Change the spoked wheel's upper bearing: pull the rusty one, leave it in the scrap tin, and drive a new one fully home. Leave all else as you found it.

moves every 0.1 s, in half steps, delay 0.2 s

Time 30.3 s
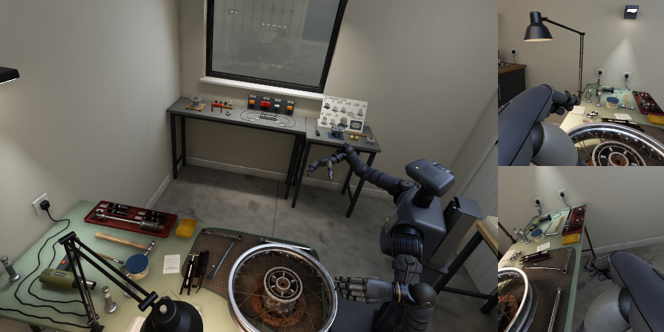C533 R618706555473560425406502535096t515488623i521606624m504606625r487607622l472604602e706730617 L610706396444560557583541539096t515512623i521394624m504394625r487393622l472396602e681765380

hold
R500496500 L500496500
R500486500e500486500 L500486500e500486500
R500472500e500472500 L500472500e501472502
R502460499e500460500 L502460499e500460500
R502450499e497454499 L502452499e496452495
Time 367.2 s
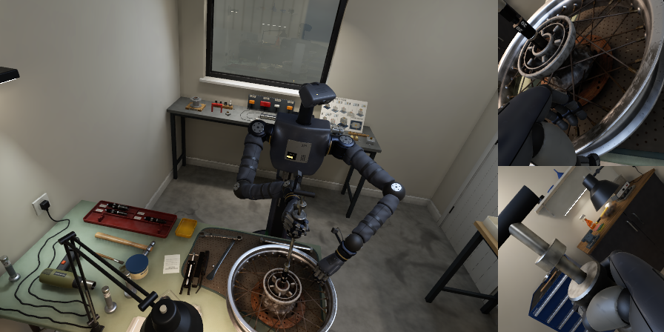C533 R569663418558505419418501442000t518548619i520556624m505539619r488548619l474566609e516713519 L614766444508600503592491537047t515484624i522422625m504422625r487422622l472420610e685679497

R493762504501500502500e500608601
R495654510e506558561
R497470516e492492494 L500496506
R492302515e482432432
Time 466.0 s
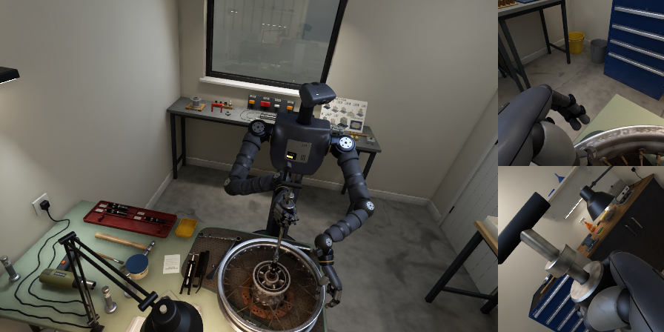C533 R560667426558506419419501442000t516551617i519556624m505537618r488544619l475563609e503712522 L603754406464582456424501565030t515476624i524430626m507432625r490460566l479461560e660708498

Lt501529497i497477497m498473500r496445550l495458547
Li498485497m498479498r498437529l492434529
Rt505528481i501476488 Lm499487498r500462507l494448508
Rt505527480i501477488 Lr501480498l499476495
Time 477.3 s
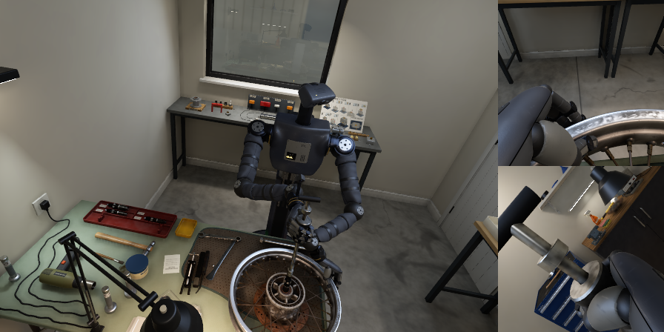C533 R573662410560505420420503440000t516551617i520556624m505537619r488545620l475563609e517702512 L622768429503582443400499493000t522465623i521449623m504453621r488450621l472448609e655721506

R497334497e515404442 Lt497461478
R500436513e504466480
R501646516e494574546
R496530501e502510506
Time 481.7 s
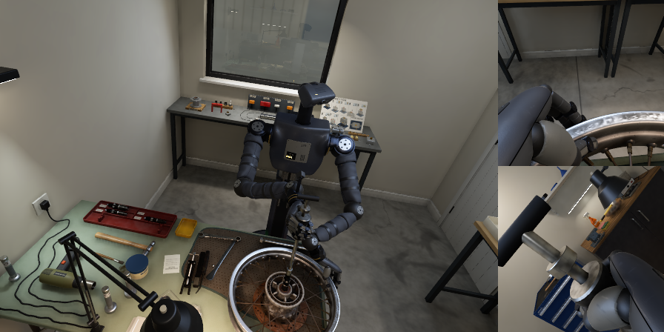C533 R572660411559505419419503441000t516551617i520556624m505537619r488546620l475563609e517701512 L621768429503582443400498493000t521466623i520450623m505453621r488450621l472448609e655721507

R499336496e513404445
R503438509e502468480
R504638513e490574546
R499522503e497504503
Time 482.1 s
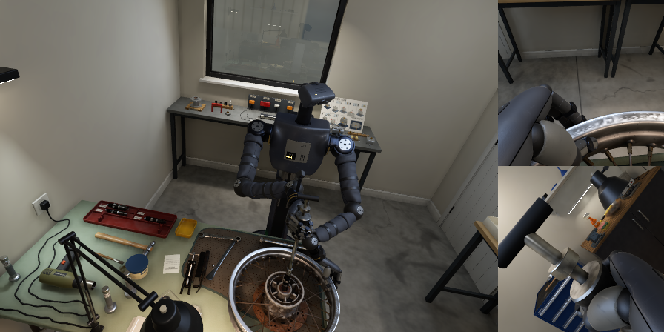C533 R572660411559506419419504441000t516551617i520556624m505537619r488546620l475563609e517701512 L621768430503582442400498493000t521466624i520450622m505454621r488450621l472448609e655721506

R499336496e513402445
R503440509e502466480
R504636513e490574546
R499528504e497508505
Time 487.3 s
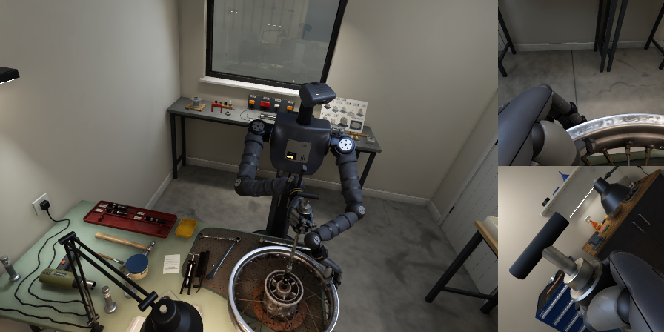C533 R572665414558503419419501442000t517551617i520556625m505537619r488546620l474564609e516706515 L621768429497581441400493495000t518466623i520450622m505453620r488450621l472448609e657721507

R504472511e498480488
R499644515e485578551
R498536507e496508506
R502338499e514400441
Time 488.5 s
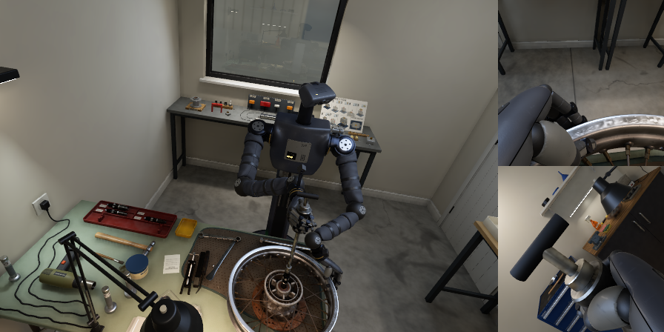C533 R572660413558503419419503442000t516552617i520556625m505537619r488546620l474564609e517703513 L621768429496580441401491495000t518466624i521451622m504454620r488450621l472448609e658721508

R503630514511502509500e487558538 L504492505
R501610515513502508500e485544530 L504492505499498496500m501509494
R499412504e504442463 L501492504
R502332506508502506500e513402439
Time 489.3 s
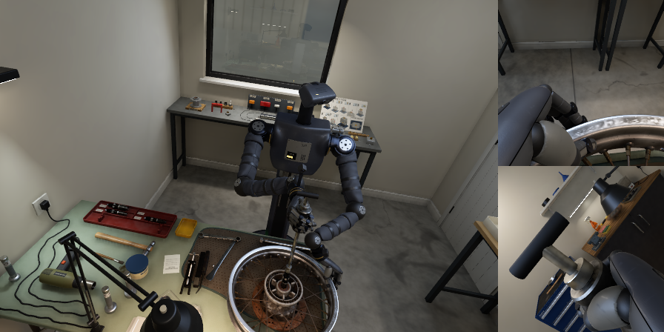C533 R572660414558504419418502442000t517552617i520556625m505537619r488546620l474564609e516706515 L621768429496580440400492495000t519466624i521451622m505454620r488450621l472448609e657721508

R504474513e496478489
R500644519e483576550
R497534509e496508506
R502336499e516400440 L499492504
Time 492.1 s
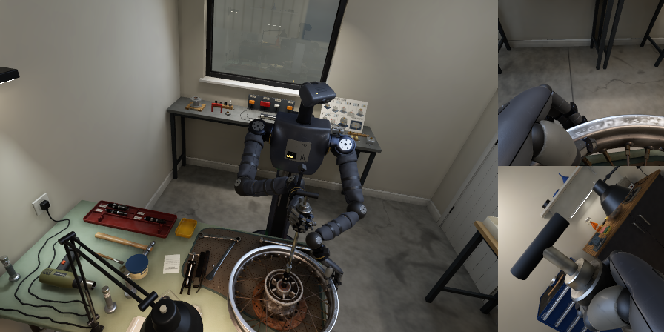C533 R572660414558502418418502442000t516552617i520557625m505537619r488546620l474564609e517704514 L621768428494580440401490497000t519466623i521451622m505453620r488450621l472448609e659721508

R499648517511500507500e487570549
R499578511e490528520
R499360503e510416446
R501348510e511414444
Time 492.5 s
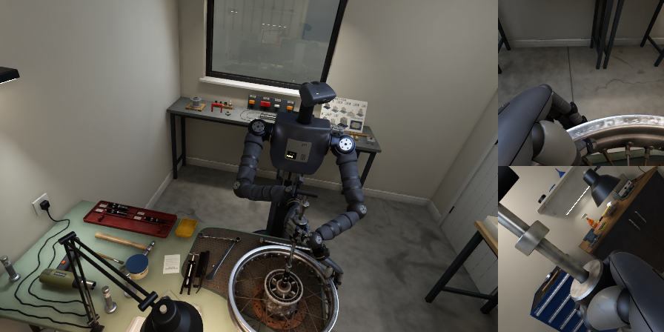C533 R572679415558506419419502442000t517552617i520556625m505537619r488546620l474564609e515711519 L621768429494579440401490497000t519466623i521451622m505453620r488450621l472448609e658721508

R504578518e491536524 Lt506461478m501511493
R499620517e488560540
R499446503510502505500e506458475
R501338504e514406441 Lm501509495
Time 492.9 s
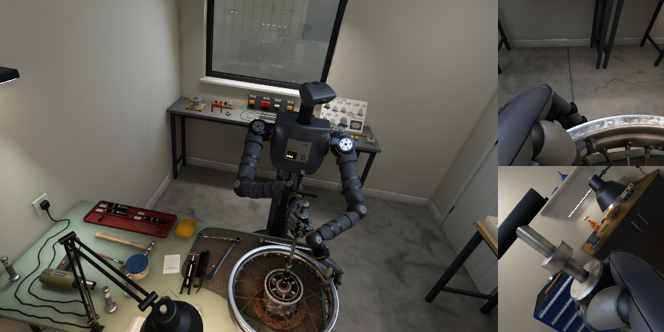C533 R572675415558506419418502442000t517552617i520557625m505538619r488546620l474564609e515708516 L621768429494579440401490497000t519466623i521452622m504454619r488450621l472448609e659721508

R504522518e496508506
R500636519e487572549
R497492505e501484491
R500332500e515398436 Lm501510493
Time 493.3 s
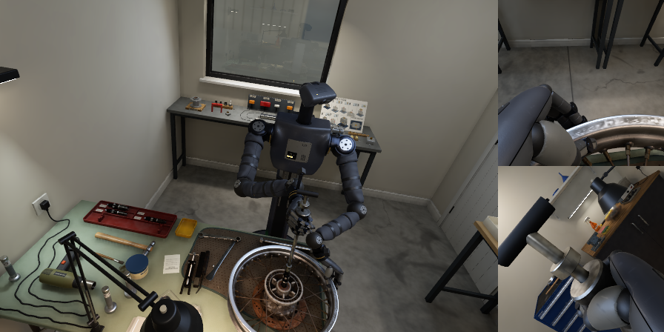C533 R572672415558505418418501442000t517552617i520557625m505538619r488546620l474564609e516707515 L621768429494580440401490497000t520466623i521452622m505453620r488450621l472448609e659721508

R504472513e498480488
R500668519e484588560
R495670516e487576557
R497568511e496526520 Lt506461478i498522487m501509495
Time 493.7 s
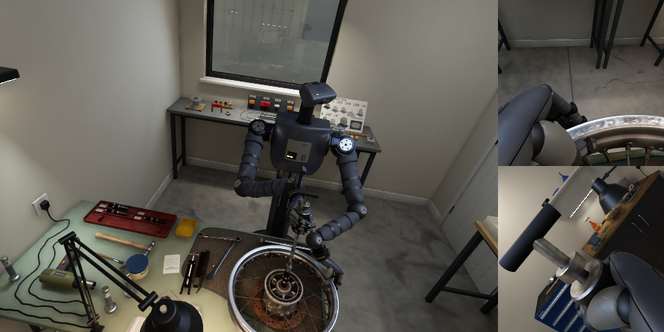C533 R572669415557505418418501443000t517552617i520557625m505538619r488546620l474564609e516705515 L621768428494580440401490497000t520466623i521452622m504453619r488450621l472448609e659721508

R499504511508502504500
hold
Lm501510494
R497500511
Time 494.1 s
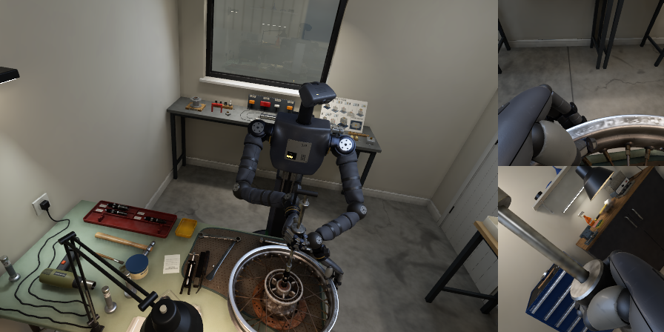C533 R572685415558505419418501442000t517552617i520557625m505538619r488546620l474564609e515716522 L621768428494580440401490497000t520466623i521452622m505453620r488450621l472448609e659721508

R499478509
R499364504e506428448
R499268503e514370415
R500420513e503452470 L498490507499498498500
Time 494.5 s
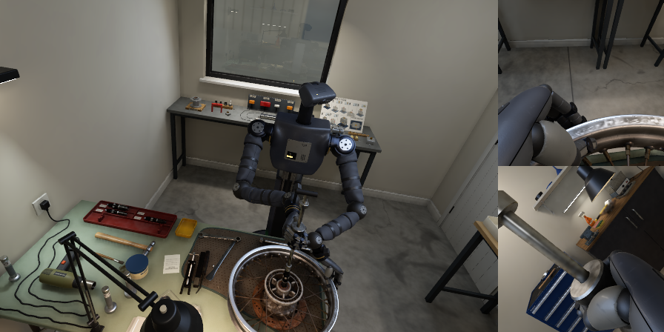C533 R572680415558505419418502442000t517552617i520557625m505538619r488546620l474564609e515715522 L621768428494580440401490497000t520466623i521452622m504453620r488450621l472448609e659721508

R499648515e486578553
R499474503506500500500e504478488 L499492504498500501500
R499380498e512430454
Re503452472
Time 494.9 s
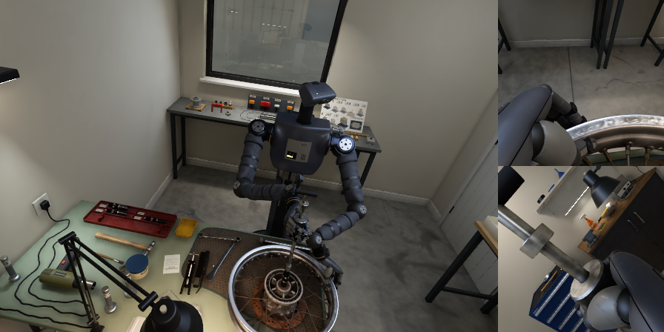C533 R571678415557507418418503443000t516552617i520557625m505538619r488547620l474564609e515711518 L621768429494580440401490497000t520466623i520451622m504453620r488450621l472448609e658721508

hold
R499490504508502504500
R498538507
R499636515511502507500e485564545
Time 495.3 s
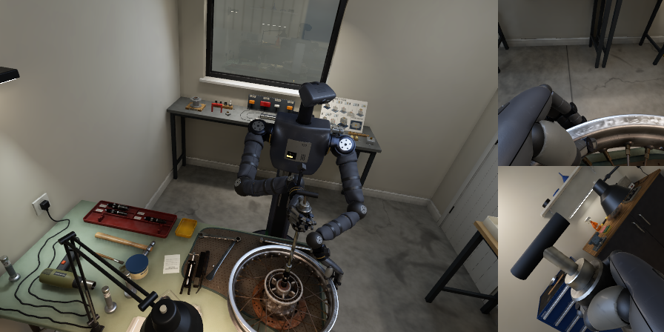C533 R572660414558502418418502442000t516552617i520557625m505537619r488546620l475565609e516704514 L621768428493580440401489498000t520466623i520452622m504453620r488450621l472448609e659721508

R498614513e486546534
R499412503e504442463
R502328506508502504500e513402437
R503520516e496506506
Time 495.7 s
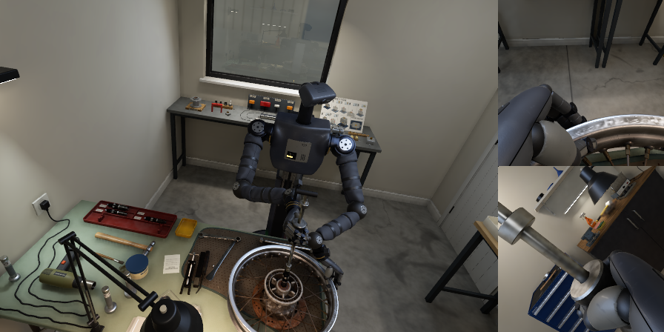C533 R571676414558505418418502442000t517552617i520557625m505537619r488546620l474564609e515713520 L621768428493580440401489498000t520466623i520452622m504453620r488450621l472448609e659721508

R498644513e487574549
R497496503e501488491
R501330502508502504500e515402438
R503470514e500478487
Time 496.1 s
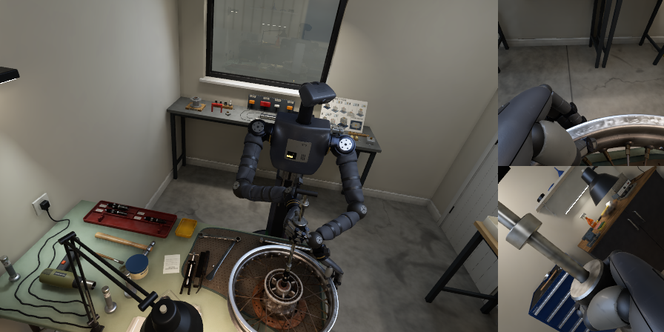C533 R572677415558505419418502442000t517552617i520557625m505538619r488546620l474564609e515712519 L621768428493579440401489498000t520466623i520452622m504453620r488450621l472448609e659721508

R499654517e484578554
R496536506e496510508
R499336498e515402438
R504424511e503456472
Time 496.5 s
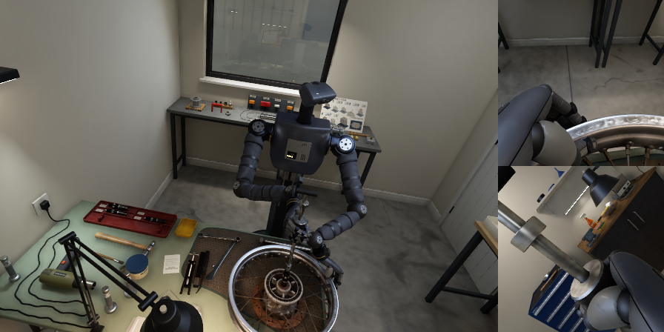C533 R572679415558506419418502442000t516552617i520557625m505538619r488546620l474564609e515712519 L621768428493579440401489498000t520466623i520452622m504453620r488450621l472448609e659721508

R501654516508500506500e485576551
R497570509e492530520
R499354498e513412445
R503384508e505434458
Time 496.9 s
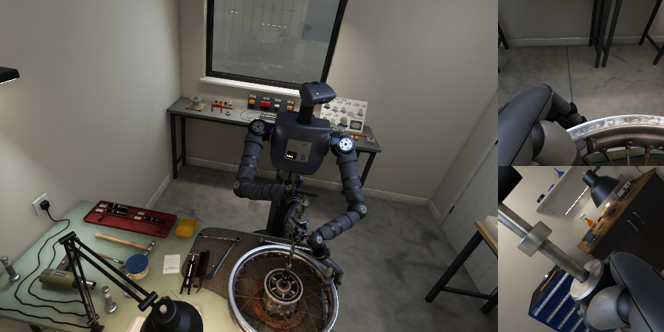C533 R572679416558507419418502442000t516552617i520557625m505538619r488546620l474564609e515711518 L621768429493579440401489498000t520466623i520452622m504453620r488450621l472448609e659721508

R503626516508500506500e485562543
R498602513e488550533
R499392498e510432459
R501354504e508418449
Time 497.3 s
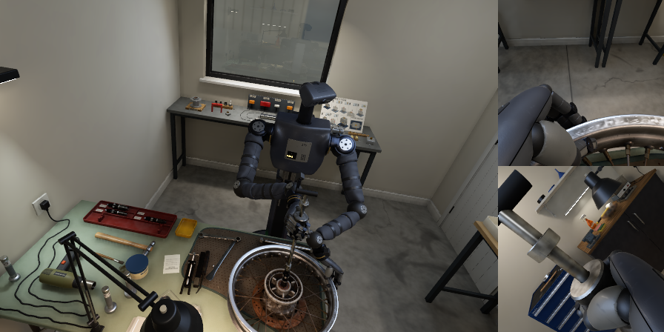C533 R572678416557508419418502443000t517552617i520557625m505538619r488546620l474564609e515710517 L621768429492579440401489498000t520466623i520452622m504453620r488450621l472448609e659721508

R504576518e488538527
R501626515e485566545
R497446499e504462475
R501340502e512408441
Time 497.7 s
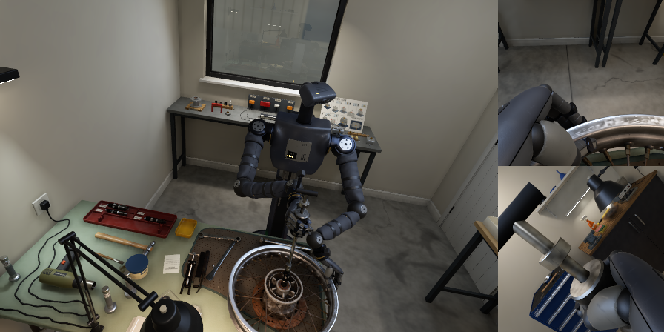C533 R572676416557508418418502443000t517552617i520557625m505538619r488546620l474564609e515708516 L621768429492579440401489498000t520466623i520452622m504453620r488450621l472448609e659721508

R503522516e494508508
R501644515e485576551
R496494501e499488492
R500330500e513402439
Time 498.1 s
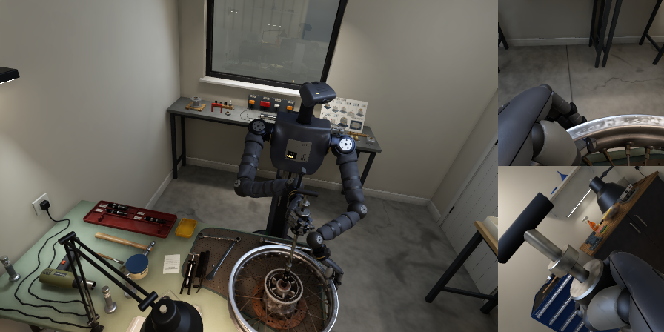C533 R572673416557507418418501443000t517552617i520557625m505538619r488546620l474564609e516707516 L621768429492579440401489498000t520466623i520452622m504453620r488450621l472448609e659721508

R503468514e498480488
R501654516e483580556
R497538505e494510508
R499336498e513402439
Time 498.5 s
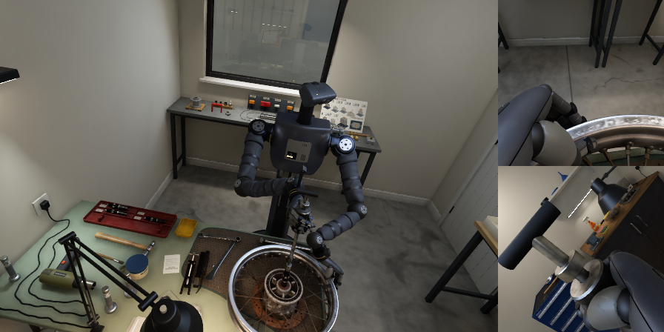C533 R572670416557507418418501443000t517552617i520557625m505538619r488546620l474564609e516706515 L621768429492579440401489498000t520466623i520452622m504453620r488450621l472448609e659721508

R501424510e501458472
R503654516508500506500e484578554
R497570509e492532521
R499352498e513412445
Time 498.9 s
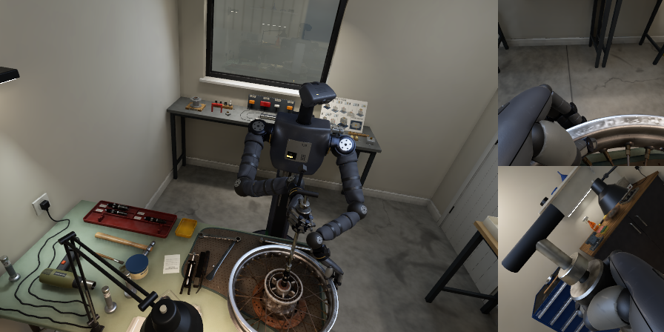C533 R572667416557506418418501443000t517552617i520557625m505538619r488546620l474564609e516705514 L621768428492579440401489498000t520466623i520452622m504453620r488450621l472448609e659721508

R502384506e505434458
R503626516e485564545
R498602513e487552536
R499392498e508432460
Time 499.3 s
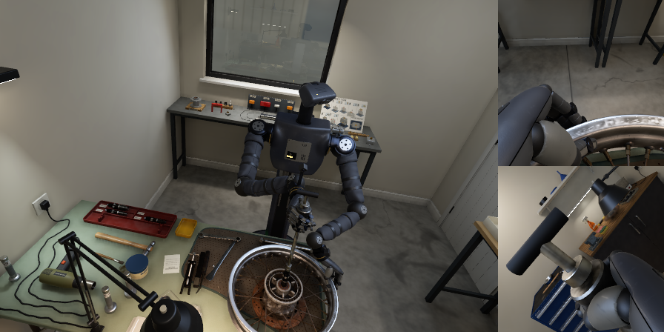C533 R572664415557506418418501443000t517552617i520557625m505537619r488546620l474564609e517704513 L621768428492579440401489498000t520466623i520452622m504453620r488450621l472448609e659721508

R501356504e508418449
R505578515e488540527
R500626513e485566543
R497446499e503462478
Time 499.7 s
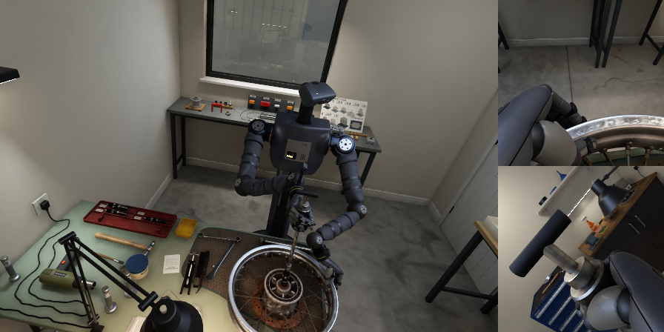C533 R572662415557506418418501443000t517552617i520557625m505538619r488546620l474564609e517703513 L621768428492579440401489498000t520466623i520452622m504453620r488450621l472448609e659721508

R501338502e511408444
R505522515e492510509
R501644515e483578552
R496496501e498488494
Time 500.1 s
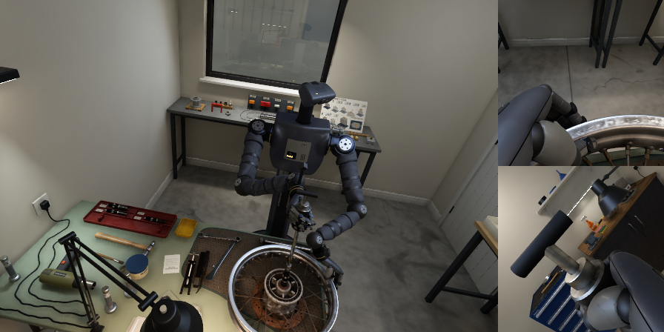C533 R572660415557506418418501443000t517552617i520557625m505538619r488546620l474564609e517703513 L621768428492579440401489498000t520466623i520452622m504453620r488450621l472448609e659721508

R500330500e513402439
R502468512e496480489
R501678515e481592563
R496676512e486580559
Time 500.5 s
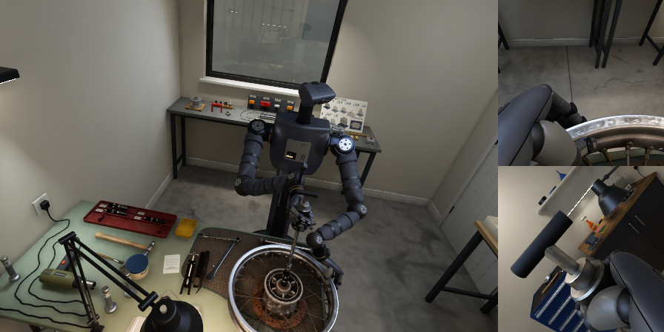C533 R572660415557507418418502443000t516552617i520557625m505537619r488546620l474564609e517702513 L621768428493579440401489498000t520466623i520452622m504453620r488450621l472448609e659721508

R497568509e496528525
Re496498501
hold
hold
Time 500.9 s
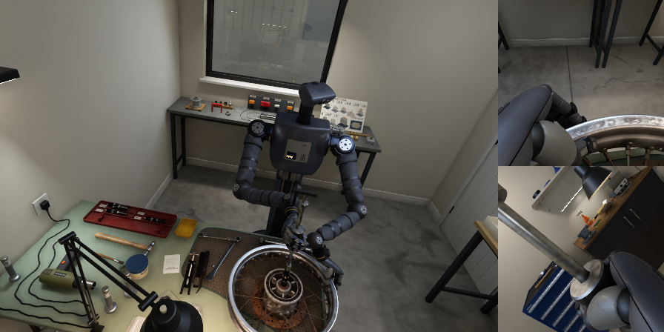C533 R572686415557507418418501443000t517552617i520557625m505538619r488546620l474564609e515716523 L621768428493580440401489498000t520466623i520452622m504453620r488450621l472448609e659721508

hold
hold
R499472511
R499358504e503428446
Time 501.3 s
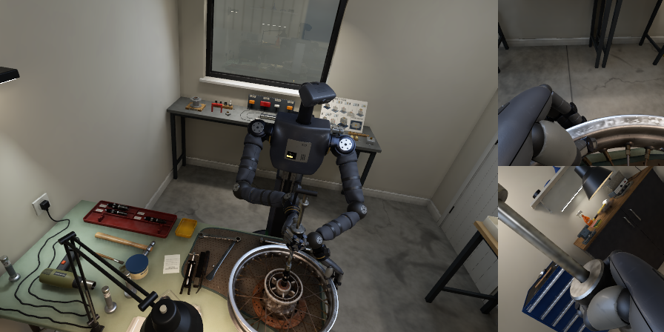C533 R572686416557507418418501442000t517552617i520557625m505538619r488546620l474564609e515716522 L621768428493579440401489498000t520466623i520452622m504453620r488450621l472448609e659721509

R501264502e512372416
R501420510e501456472
R500652513e484580554
R499570511e490532522
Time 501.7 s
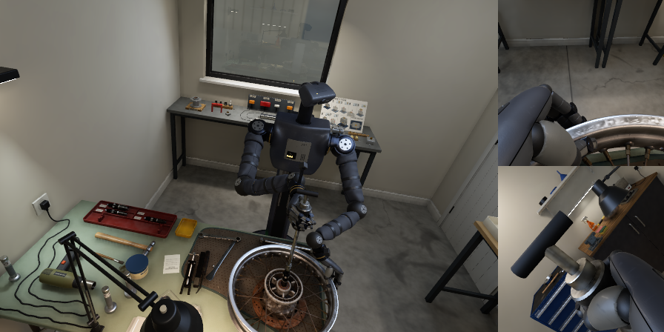C533 R572660415557508418418502443000t516552617i520557625m505537619r488546620l474565609e517703513 L621768428492579440401489498000t520466623i520452622m504453620r488450621l472448609e659721508

R500352500e511410446
R503382508e506436460
R503626516e485566545
R500600513e486550534
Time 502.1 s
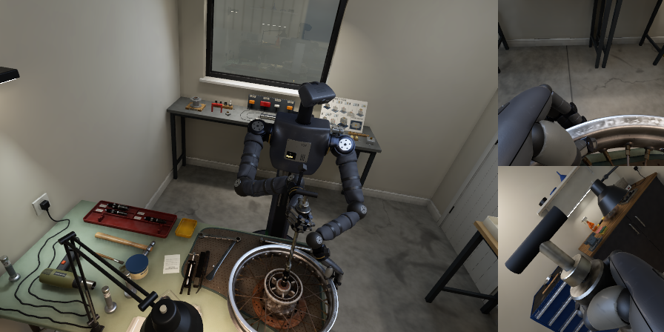C533 R571659415557507418418502443000t516552617i520557625m505537619r488546620l474565609e517704513 L621768428492579439401489498000t520466623i520452622m504453620r488450621l472448609e659721508

R499392498e508432460
R503356503e508418449
R505578515e488540527
R501626515e485568545
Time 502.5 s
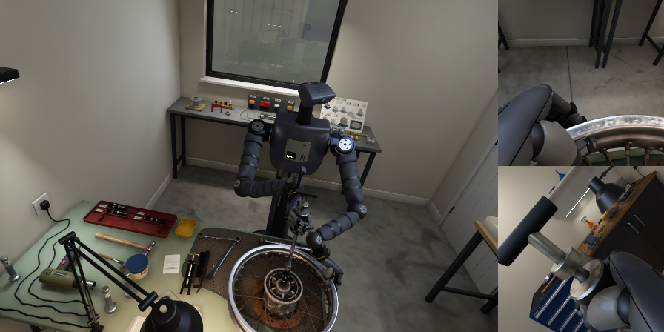C533 R571659415557507418418502443000t516552617i520557625m505537619r488546620l474564609e517705515 L621768428493579440401489498000t520466623i520452622m504453620r488450621l472448609e659721508

R500446500e505464477
R503340501e511408444
R504524513e492510509 Lt504462479i498522486m501511493
R501644515e483578552
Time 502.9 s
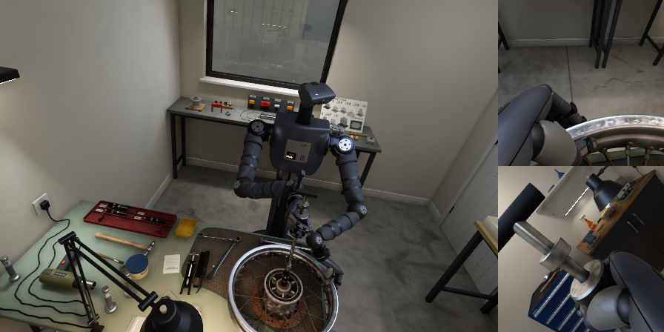C533 R571660415557506418418501443000t517552617i520557625m505538619r488546620l474564609e516707516 L621768428493579440401489498000t520466623i520452622m504453620r488450621l472448609e659721508

R497496503e498490494
R500330500e513400439 Lm501512492
R504470511e499482490
R503654516e483582556
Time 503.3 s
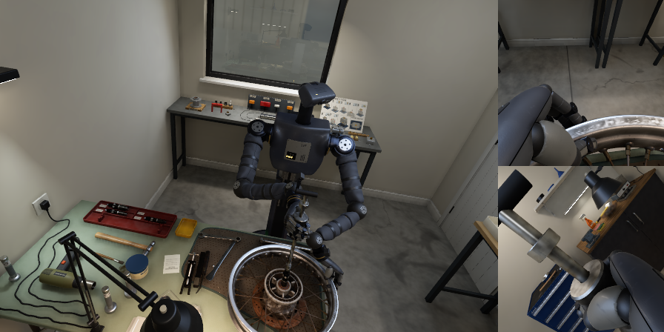C533 R571663415557505418418501443000t517552617i520557625m505538619r488546620l474564609e516709517 L621768428493579440401489497000t520466623i521452622m505453620r488450621l472448609e659721508

R497538505e494512508
R499336498e514404441
R501424510e502458474
R503654516e482578554
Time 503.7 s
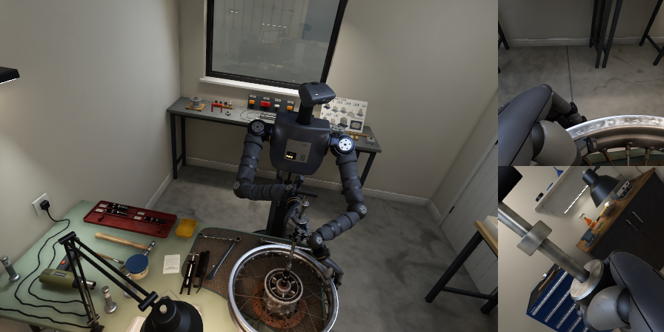C533 R571666415557506418418501443000t517552617i520557625m505537619r488546620l474564609e516711518 L621768428493579440401489497000t520466623i521452622m504453620r488450621l472448609e659721509

R499572509e490532522
R499354498e511412446
R502384506e505436458
R505628515e485564545
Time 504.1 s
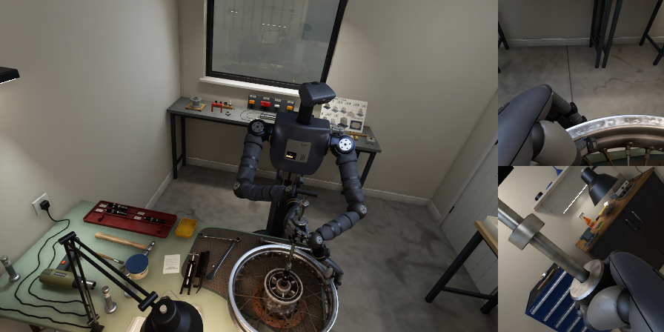C533 R571669415557506418418502443000t517552617i520557625m505537619r488546620l474564609e516712519 L621768428493579440401489497000t520466623i521452622m504453620r488450621l472448609e659721509

R500602513e487550536 Lt502457474i499516491m501504499
R499394498e508434460
R501356504e508420449
R505580515e488540527 Lt503460475i499520489m500509495
